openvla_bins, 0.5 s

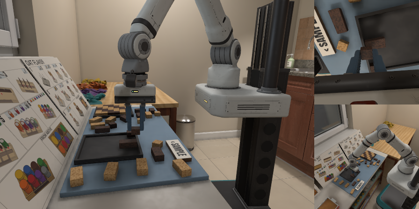R -63 63 596, -1 97 24, -100 1 -8, 24. Camera 278, 1 -97 -23

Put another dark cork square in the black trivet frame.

125 143 111 128 108 123 1
